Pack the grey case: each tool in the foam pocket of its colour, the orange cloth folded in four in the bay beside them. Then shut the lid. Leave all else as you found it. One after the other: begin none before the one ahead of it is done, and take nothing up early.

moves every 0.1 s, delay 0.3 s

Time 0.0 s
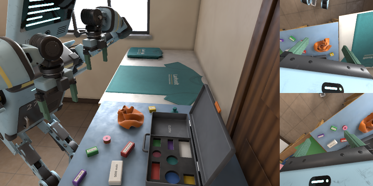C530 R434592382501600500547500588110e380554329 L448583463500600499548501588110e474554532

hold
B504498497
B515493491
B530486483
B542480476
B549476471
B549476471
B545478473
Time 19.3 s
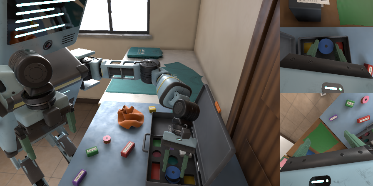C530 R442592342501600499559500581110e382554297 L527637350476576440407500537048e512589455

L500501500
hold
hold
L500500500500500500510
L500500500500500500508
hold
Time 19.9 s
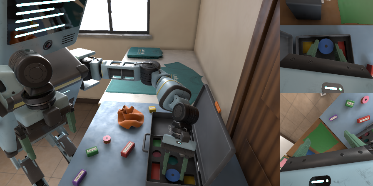C530 R442592342501600499559500581110e382554297 L527640350476576440407500537048e512591455

hold
L500495500
L500485500
L502478509502500499500
L504479525505500498500e501479519
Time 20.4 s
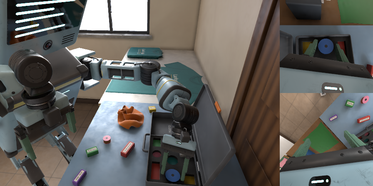C530 R442592342501600499559500581110e382554297 L527640350476576440407500537056e512591455

L506486539507500497478
L508493549508500497500
L509498553509500497500
L509499554510500497500
L508499554510500497500e496490534
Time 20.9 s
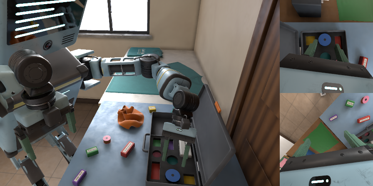C530 R442592342501600500559500581110e382554297 L528631359479581445407500537055e513583463

L508499554510501497500e494488533
L508499554510501497500e494492530
L509499554511500497500
L509498554510500497500
L509498554510500496500
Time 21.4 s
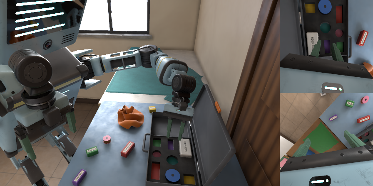C530 R442592342501600500559500581110e382554297 L533630388484590459407500537034e511578482

L508499554510500496500
L508498554510500497500e489497526
L509498554510500497500
L509498553510501496500
L509498552510501496500
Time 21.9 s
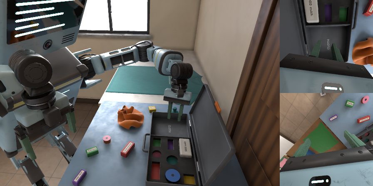C530 R442592342501600500559500581110e382554297 L539629418491597477407500536034e507578500

L509498550510500497500
L508498542508500498500
L505498530506500498500
L503499518504500498500
L502499507
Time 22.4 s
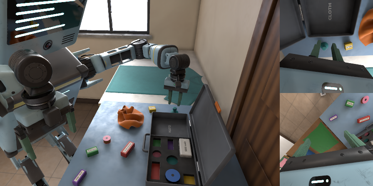C530 R442592342501600499559500581110e382554297 L544628447498600494407500537034e500579513

hold
L500500500
hold
L501506500
L503516500
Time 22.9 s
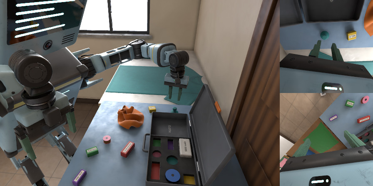C530 R442592342501600499559500581110e382554297 L545628456500600500407500537034e498581517

L505524500e502503498
L505528500e502501497
L504527500e502503498
L502522500
L501514500
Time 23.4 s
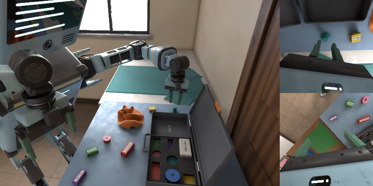C530 R442592342501600499559500581110e382554297 L547635456500600500407500537034e498582517

L500507500
hold
L499500500
L500500500500500500465
hold
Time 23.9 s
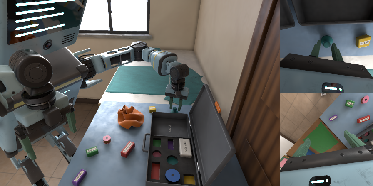C530 R442592342501600499559500581110e382554297 L548644456500600500407500537034e499583516

L500500500
hold
L500494500
L500485499
L499475492
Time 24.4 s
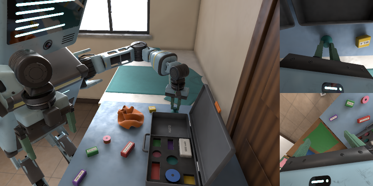C530 R442592342501600499559500581110e382554297 L548644456500600500407500537020e499583516

L497467482500501500500
L495468470500503500500
L493476460500504500500e513483473
L491487454500504500500e514483468
L491494451500504500500
